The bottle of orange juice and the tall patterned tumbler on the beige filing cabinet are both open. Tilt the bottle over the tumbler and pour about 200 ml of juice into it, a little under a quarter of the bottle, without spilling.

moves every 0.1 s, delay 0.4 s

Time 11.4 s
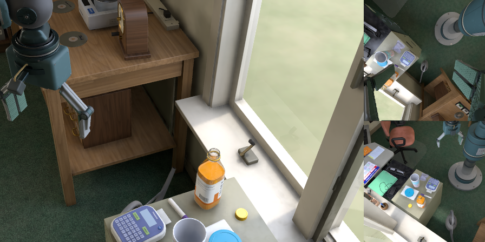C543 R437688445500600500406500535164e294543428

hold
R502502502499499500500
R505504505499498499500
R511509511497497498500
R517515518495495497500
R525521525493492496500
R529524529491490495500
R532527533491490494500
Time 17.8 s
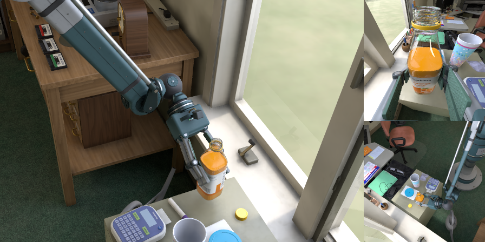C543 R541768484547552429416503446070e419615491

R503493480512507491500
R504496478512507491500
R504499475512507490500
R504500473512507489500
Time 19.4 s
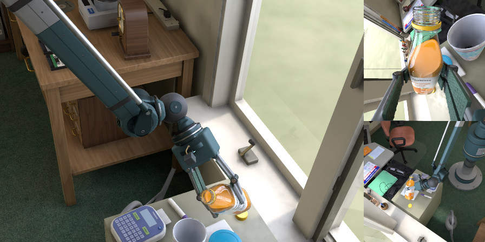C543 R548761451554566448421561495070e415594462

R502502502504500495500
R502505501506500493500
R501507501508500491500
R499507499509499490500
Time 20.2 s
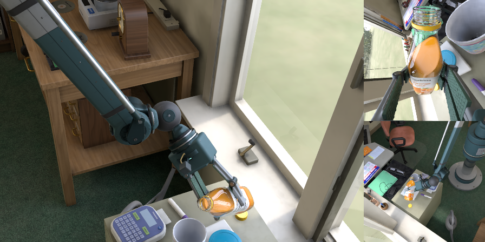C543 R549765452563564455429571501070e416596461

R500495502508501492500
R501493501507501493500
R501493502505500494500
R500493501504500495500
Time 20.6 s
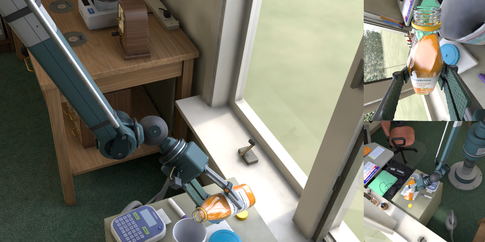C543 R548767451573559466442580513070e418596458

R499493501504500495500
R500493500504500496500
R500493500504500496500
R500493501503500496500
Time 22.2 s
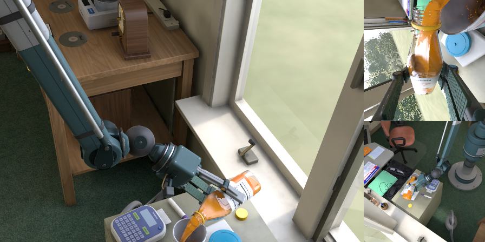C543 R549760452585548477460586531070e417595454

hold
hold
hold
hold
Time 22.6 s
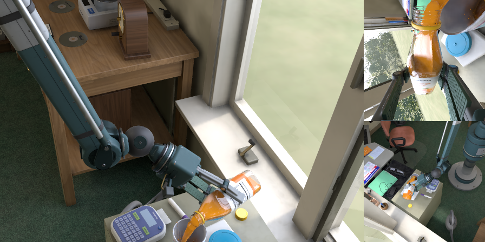C543 R549760452585548477460586531070e417595454

hold
R499500500499500500500
R499502500498500502500
R499505500496500505500
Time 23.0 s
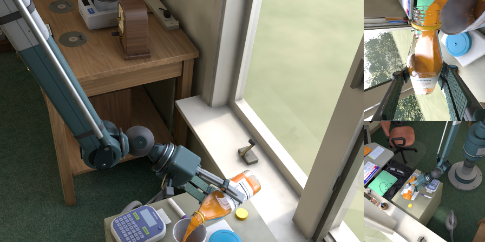C543 R549760452585548477460586531070e417595454

R499507500494500507500
R498509500492500509500
R498510499491500511500
R497508498490500512500
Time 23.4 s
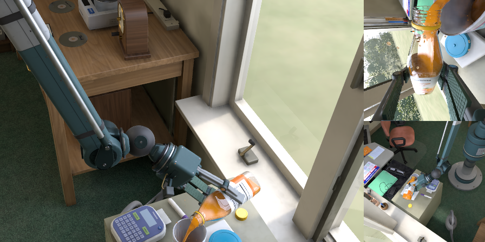C543 R549761452584549475458586529070e418595455

R497504498489500512500
R499497500489500512500
R502492502489500512500
R502488503489500511500
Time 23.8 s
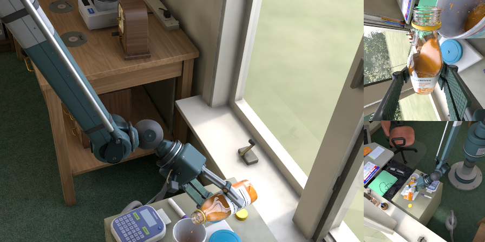C543 R549766452575558468444581517070e418596457

R501488502490500510500
R499489499492500507500
R498491498494499505500
R498494499497499502500
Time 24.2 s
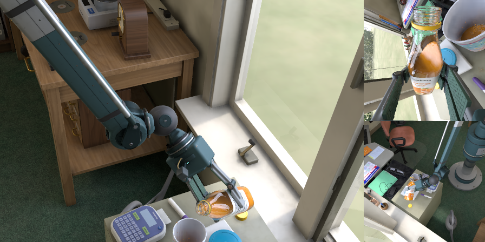C543 R549765452562565456429570503070e416595460

hold
R499498501
hold
hold
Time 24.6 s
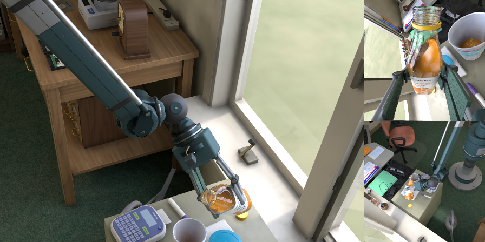C543 R548762451555566449421561494070e415595462

hold
hold
hold
hold
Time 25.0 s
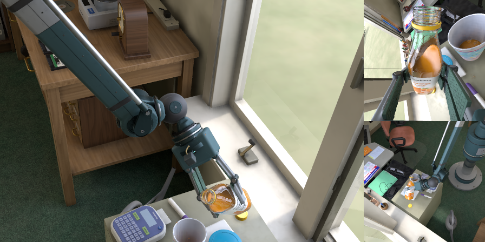C543 R548761451555566448421561494070e415595462

hold
hold
hold
hold
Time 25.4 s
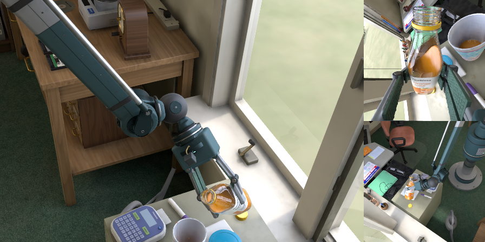C543 R548762451555566448421561494070e415595462

R499498503499500501500
R498497507498499502500
R497496514496497504500
R496495520494496506500
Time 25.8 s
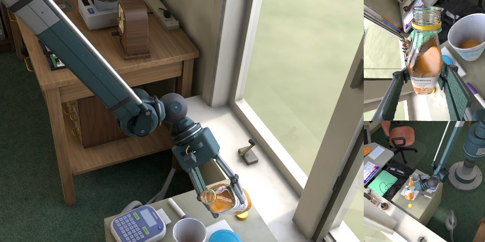C543 R548762451555566448421561494070e415595462

R494494526492495508500
R494493529491494509500
R494494530490493509500
R494496528489493509500
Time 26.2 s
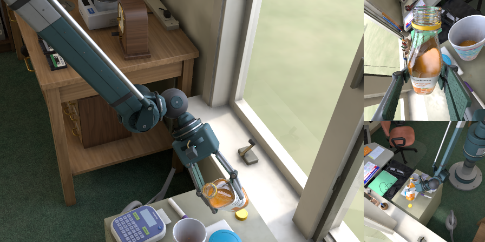C543 R547761456553566447418556489070e415595464

R494497526488493509500
R495499524488493509500
R496502521488493508500
R496504518488493508500
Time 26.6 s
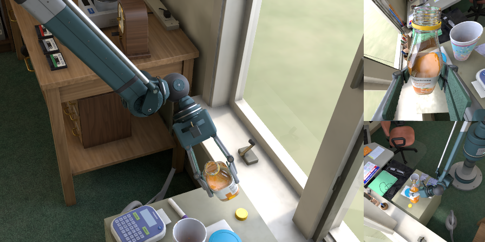C543 R544759468548565441413540473070e413597472

R497508517488493508500
R497513515488493508500
R498524513490492507500
R498533511492492505500
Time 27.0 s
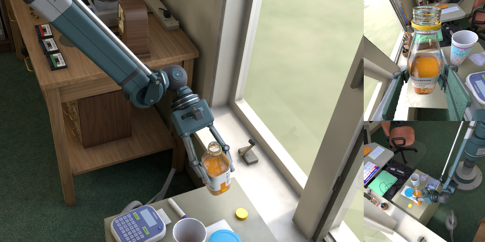C543 R542760478547558433412521457070e414602481

R498536507495495503500
R498533505499498501500
R499523502
R500513501502500501500
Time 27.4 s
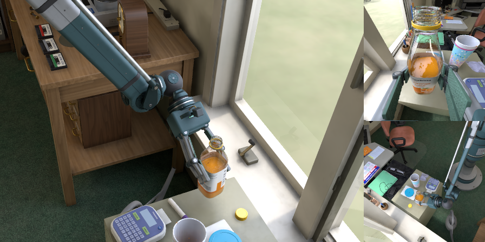C543 R541768484549551429417503445070e417612490

R499506500
R499502501
hold
hold
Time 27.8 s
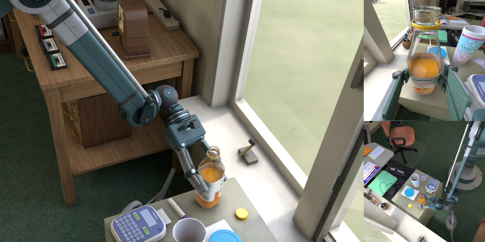C543 R540782486551549429419500442070e422625495

R500500500500500500529
hold
hold
hold
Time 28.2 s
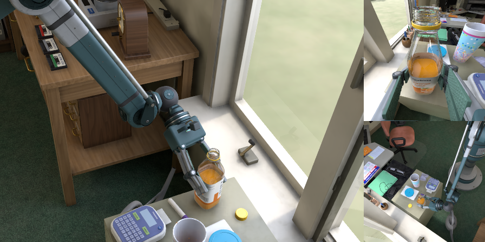C543 R540783486551550429419500442070e423625495

hold
hold
R500500500500500500516
R497497504
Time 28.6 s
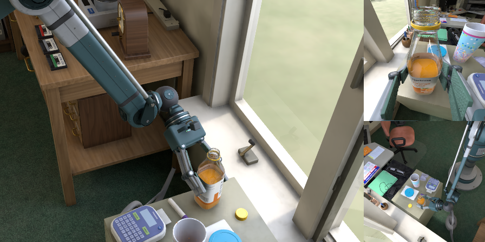C543 R540783486551550429419500442095e423626495

R494493509500500500520
R488486518
R483480524500500500526
R480474528
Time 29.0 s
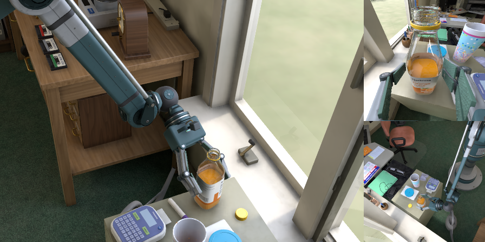C543 R540783486551550429419500442115e423625495

R481471529500500500521
R482470527
R485472522
R490479515
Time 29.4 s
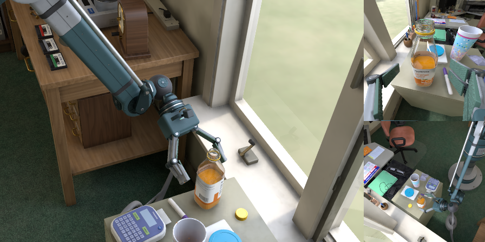C543 R534776495551550430419500442152e418620498

R494487508
R498494503
hold
hold
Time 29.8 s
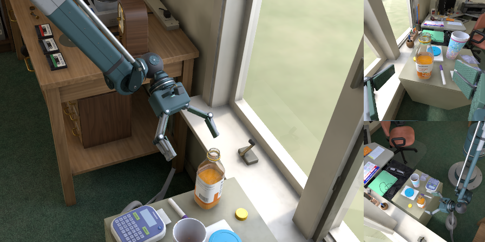C543 R526763506551550430419500441164e409610501

hold
R500500500
hold
hold
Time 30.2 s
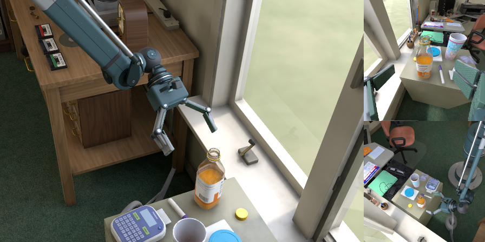C543 R525761507551550430419500442164e406608502

hold
hold
hold
hold
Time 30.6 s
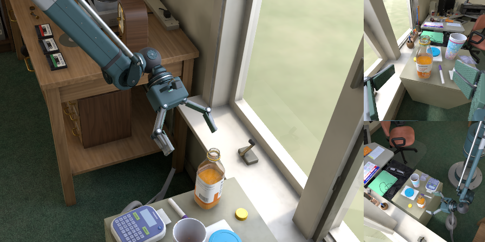C543 R525761507551550430419500442164e406608502

hold
hold
hold
hold
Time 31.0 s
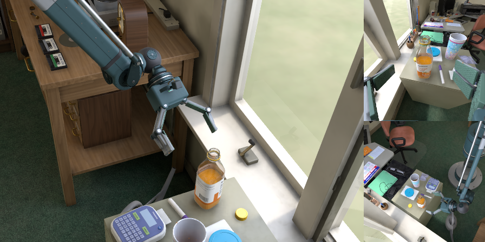C543 R525761507551550430419500442164e407608502

hold
hold
hold
hold
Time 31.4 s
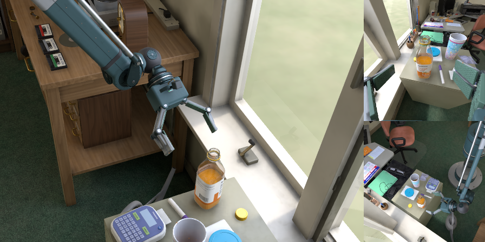C543 R525761507551550430419500442164e407608502

hold
hold
hold
hold
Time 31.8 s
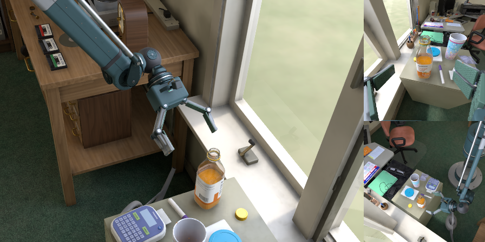C543 R525761507551550430419500442164e407608502

done
